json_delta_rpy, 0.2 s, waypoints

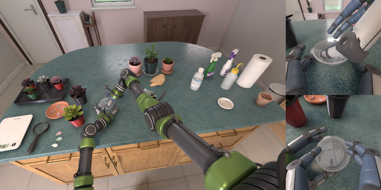R 705 141 953, 22 66 -72, 97 -20 11, 62, tips 0 -40 145, 12 39 147, -12 39 146. L 687 139 921, 97 -2 -24, -5 -99 -11, 92, tips 0 47 146, 12 -77 145, -12 -48 149. Camera 111 -12 1600, 68 -10 -72, -15 -99 0

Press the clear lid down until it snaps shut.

{"right": {"position": {"x": -1.6, "y": 0.0, "z": -21.1}, "rotation": {"roll": -0.3, "pitch": 0.4, "yaw": -0.7}, "thumb": {"thumb_x": 0.0, "thumb_y": -0.8, "thumb_z": 0.9}, "index": {"index_x": 0.0, "index_y": 0.7, "index_z": 0.0}, "middle": {"middle_x": 0.0, "middle_y": -0.5, "middle_z": 0.2}}, "left": {"position": {"x": 1.1, "y": -0.2, "z": -0.5}, "rotation": {"roll": 0.1, "pitch": 0.1, "yaw": 0.0}, "grip": 0.60, "thumb": {"thumb_x": 0.0, "thumb_y": -2.8, "thumb_z": -0.4}, "index": {"index_x": 0.0, "index_y": -0.2, "index_z": -0.1}, "middle": {"middle_x": 0.0, "middle_y": 3.6, "middle_z": -0.6}}}
